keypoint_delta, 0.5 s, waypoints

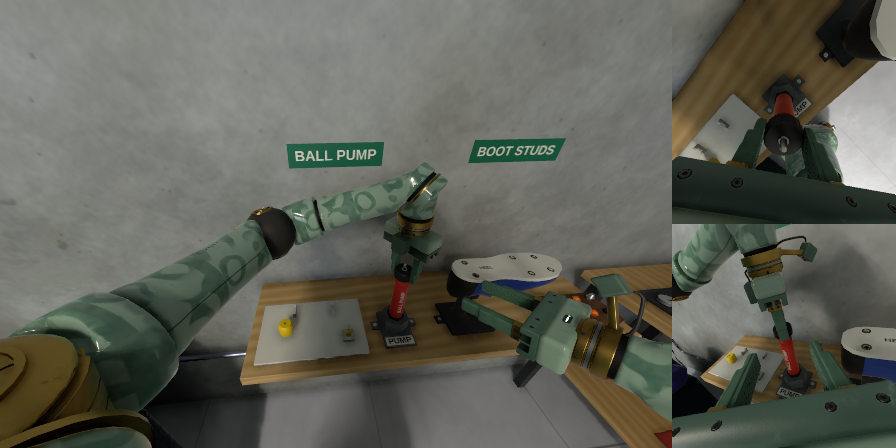R 254 312 272, -56 23 79, 82 0 58, 60. L 160 364 393, 1 100 1, 61 0 -79, 42. Head 35 31. Camera 561, 0 51 86, 100 0 0

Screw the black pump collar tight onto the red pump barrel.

R500500500 L500509500496499505503499495
